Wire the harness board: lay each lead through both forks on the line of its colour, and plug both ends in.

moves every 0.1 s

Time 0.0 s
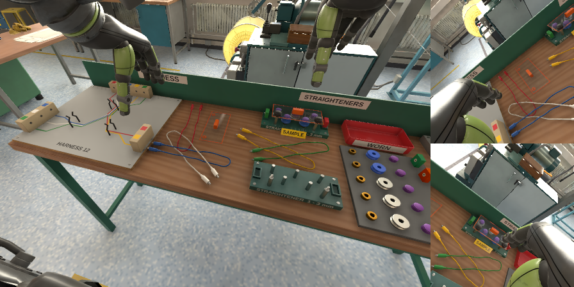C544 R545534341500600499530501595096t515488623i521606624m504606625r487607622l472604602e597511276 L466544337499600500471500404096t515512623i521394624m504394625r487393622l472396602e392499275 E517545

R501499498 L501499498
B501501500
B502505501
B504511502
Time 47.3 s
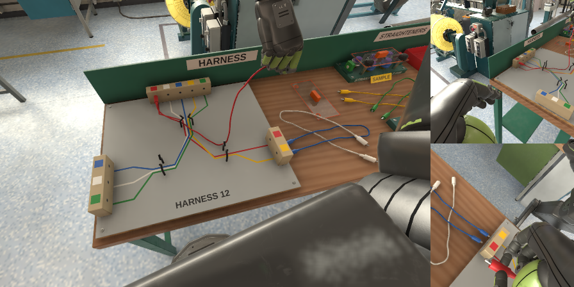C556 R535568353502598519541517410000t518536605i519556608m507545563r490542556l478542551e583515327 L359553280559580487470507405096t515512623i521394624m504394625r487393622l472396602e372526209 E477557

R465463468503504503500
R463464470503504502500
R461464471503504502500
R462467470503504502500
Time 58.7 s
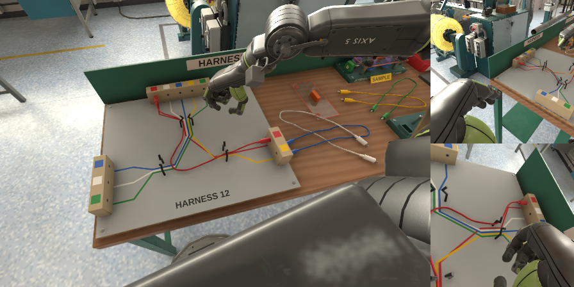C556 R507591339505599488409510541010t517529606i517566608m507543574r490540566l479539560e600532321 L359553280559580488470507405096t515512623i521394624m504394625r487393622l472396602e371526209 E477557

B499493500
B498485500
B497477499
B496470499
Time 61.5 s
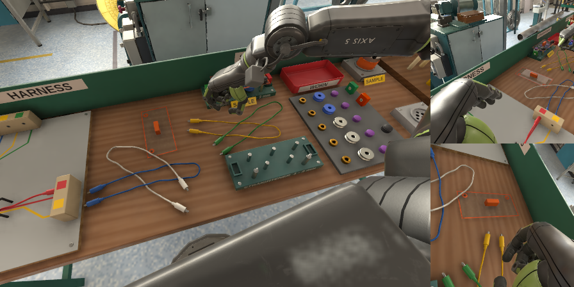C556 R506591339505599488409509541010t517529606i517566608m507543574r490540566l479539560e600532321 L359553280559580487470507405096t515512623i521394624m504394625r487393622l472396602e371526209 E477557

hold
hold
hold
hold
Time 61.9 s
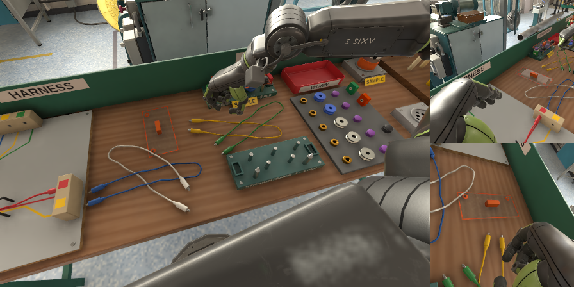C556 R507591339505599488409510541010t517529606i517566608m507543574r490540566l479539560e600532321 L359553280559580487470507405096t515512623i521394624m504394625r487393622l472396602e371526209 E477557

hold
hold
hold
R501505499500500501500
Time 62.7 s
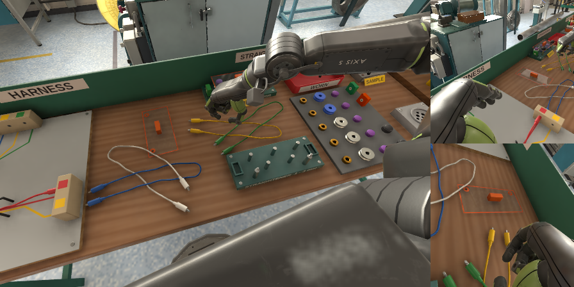C556 R507603340500600490409504542010t517529606i517566608m507543574r490540566l479539560e602536321 L359553280559580487470507405096t515512623i521394624m504394625r487393622l472396602e371526209 E477557

R503533501502500504500
R503525500502500503500
R502515500
R501507500501501501500
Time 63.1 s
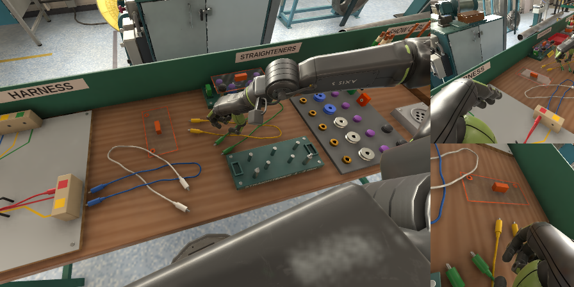C556 R508612340497600492409501542010t517529606i517566608m507543574r490540566l479539560e602541321 L359553280559580487470507405096t515512623i521394624m504394625r487393622l472396602e371526209 E477557

hold
hold
hold
R498502496e497497503
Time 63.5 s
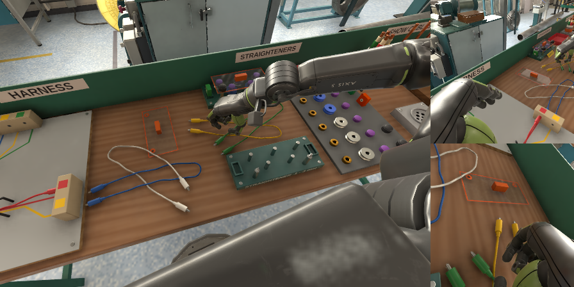C556 R507613340496600493410500543010t517529606i517566608m507543574r490540566l479539560e602541321 L359553280559580487470507405096t515512623i521394624m504394625r487393622l472396602e371526209 E477557

R495507493
R493512492500499501500
R493515491
R495513493
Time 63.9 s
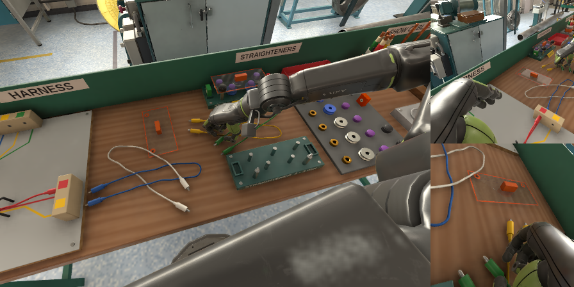C556 R504619337496600492409500542010t517529606i517566608m507543574r490540566l479539560e599543323 L359554281559580487470507405096t515512623i521394624m504394625r487393622l472396602e372526209 E477557

R499508497500500500500
R501503499
hold
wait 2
Rt501505500i501495500
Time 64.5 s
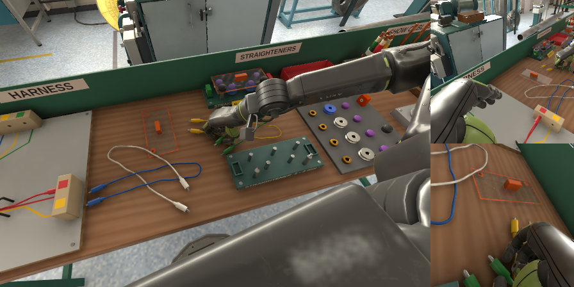C556 R504620336496600492409500542010t517529606i517566608m507543574r490540566l479539560e598544324 L359553280559580487470507405096t515512623i521394624m504394625r487393622l472396602e371526209 E477557

hold
Ri500495500
Ri500495500
Ri501495500
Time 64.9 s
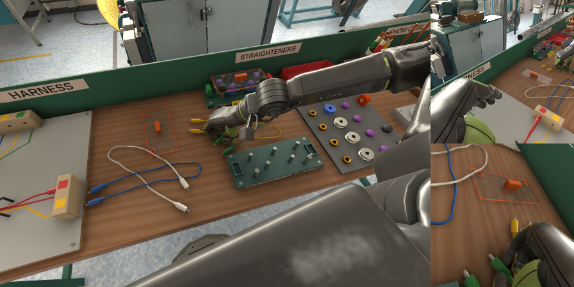C556 R504620336496600492409500542003t518534606i518560608m507543574r490540566l479539560e598544324 L359554280559580487470507405096t515512623i521394624m504394625r487393622l472396602e371526209 E477557

Rt500500499i501496498
Rt501510494i502489493m500500498r500500497l500500498
Rt502520488i503483487m500500497
R501496499t503522486i504482487m500500497r500500497l500500497
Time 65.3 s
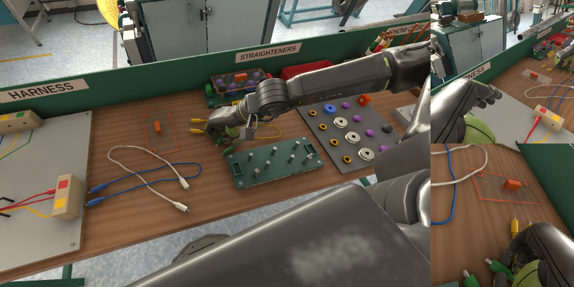C556 R504620336496600492409500542001t518534605i519557607m507543572r490540564l479539558e598544324 L359554280559580487470507405096t515512623i521394624m504394625r487393622l472396602e371526209 E477557

R501489499t503522486i505480486m500500497r500500497
R501477500500502500500t503522486i504479486m500500497r500500497l501501498
R502464501499504500500m500500497r500500497l501501498
R503452501498508501500i505479485m500500497r500500497l501501498
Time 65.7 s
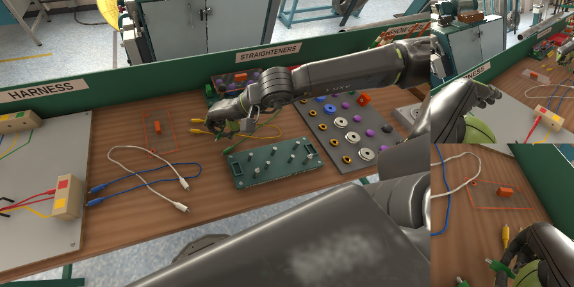C556 R504611337496600492411500545000t518536606i519557608m507543569r490540561l479540556e600541322 L359554280559580487470507405096t515512623i521394624m504394625r487393622l472396602e371526209 E477557

R504444502498511501500e509481489
R505440503498514501500t503522485i505479484m500500497r500501497l500500498e508479489
R505438503499516501500
R505438503499517500500m500500497l500500498
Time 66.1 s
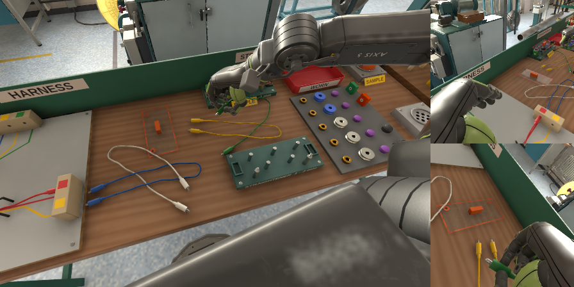C556 R505585338492599491422499562000t518536606i518557608m507543565r491541558l479541553e604533317 L359553280559580487470507405096t515512623i521394624m504394625r487393622l472396602e371526209 E477557

R506438503499517500500
R505439503499516501500m500501498r499501499l500501498e496475495
R505438504498517502500
R505438503497517504500
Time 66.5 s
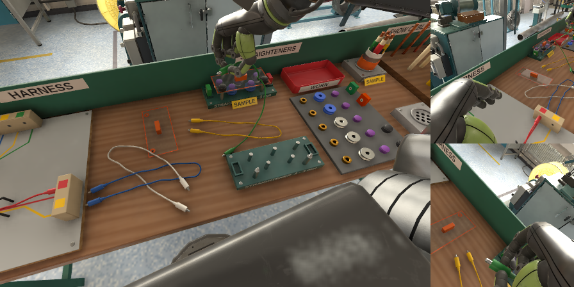C556 R507558340488599492441500580000t518536606i518557608m507544563r490542557l478541551e603523315 L359553281559580487470507405096t515512623i521394624m504394625r487393622l472396602e371526209 E477557

R505439503497516507500m500501500r500501499
R506439503498516510500e498482492
R506439503500516512500e499481490
R506439503502516511500e496480491
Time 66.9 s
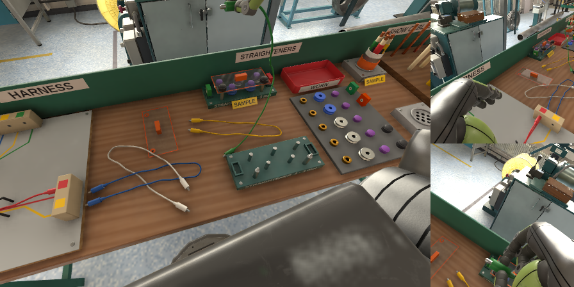C556 R508531342472596494463495593000t518536606i518557608m507545563r490543556l478542551e602515312 L359553281559580487470507405096t515512623i521394624m504394625r487393622l472396602e371526209 E477557

R505440503502516509500e491477493
R505439503502516507500e487473492
R505439503502516506500e483470491
R505441502501516506500e480473495
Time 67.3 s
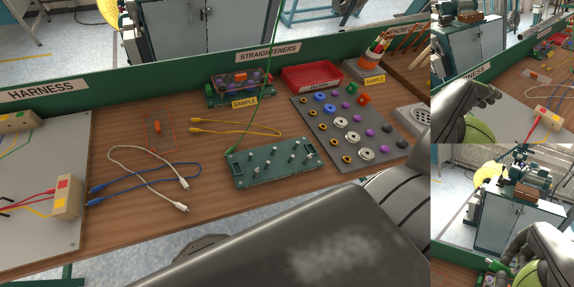C556 R510505345461592505487490599000t518536606i518557608m507545563r490543556l478542551e596503308 L359553281559580487470507405096t515512623i521394624m504394625r487393622l472396602e371526210 E477557

R504442502501516507500e478475497
R504447503501515507500
R505453503503514506500
R505460501504512505500
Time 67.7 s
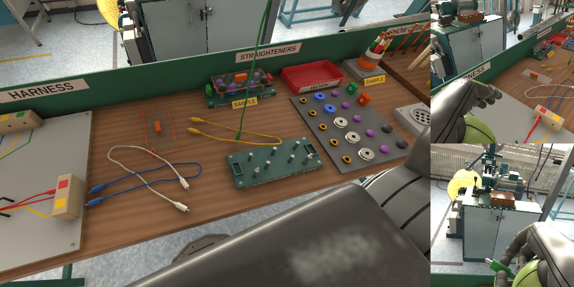C556 R511481346455588516511487599000t518536606i518557608m507545563r490543556l478542551e587492306 L359554281559580487470507405096t515512623i521394624m504394625r487393622l472396602e372526209 E477557

R504467501504510503500
R503475501504507501500
R502484501503505501500
R503491500
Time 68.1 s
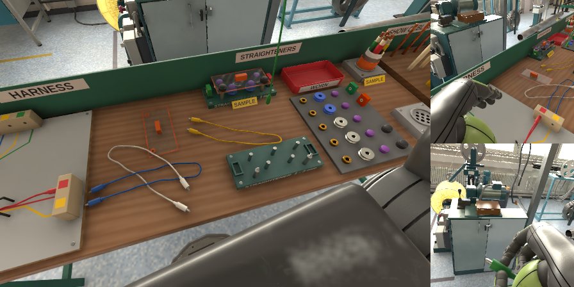C556 R511470348455585526523483596000t518536606i518557608m507545563r490543556l478542551e581487303 L359554281559580487470507405096t515512623i521394624m504394625r487393622l472396602e372526210 E477557

R502496500501501500500
R502499500
hold
hold
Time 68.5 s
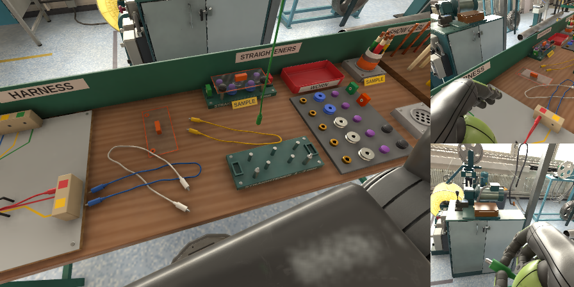C556 R511469348455585527524482595000t518536606i518557608m507545563r490543556l478542551e581486302 L359553281559580487470507405096t515512623i521394624m504394625r487393622l472396602e371526210 E477557

hold
hold
hold
R503500499
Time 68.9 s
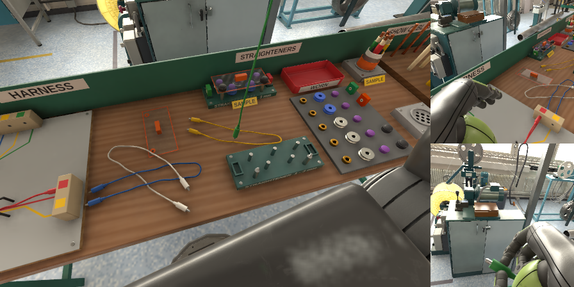C556 R511469348455585527524482595000t518536606i518557608m507545563r490543556l478542551e581486302 L359554281559580488470507405096t515512623i521394624m504394625r487393622l472396602e372526210 E477557

hold
hold
hold
hold
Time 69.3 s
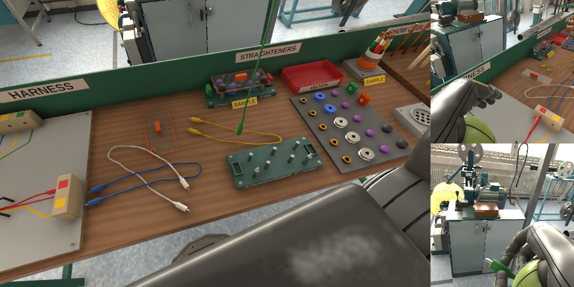C556 R512469348455585527524482595000t518536606i518557608m507545563r490543556l478542551e581486302 L359554281559580487470507405096t515512623i521394624m504394625r487393622l472396602e371526210 E477557

hold
hold
hold
hold
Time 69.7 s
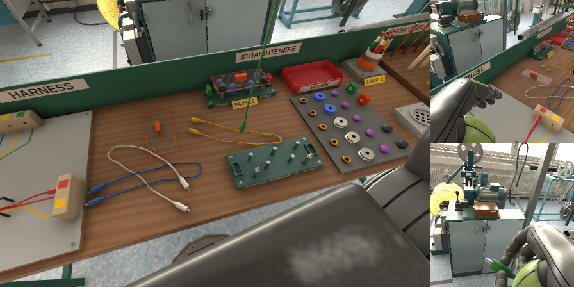C556 R512469348455585527524482595000t518536606i518557608m507545563r490543556l478542551e581486302 L359554281559580487470507405096t515512623i521394624m504394625r487393622l472396602e372526210 E477557

hold
hold
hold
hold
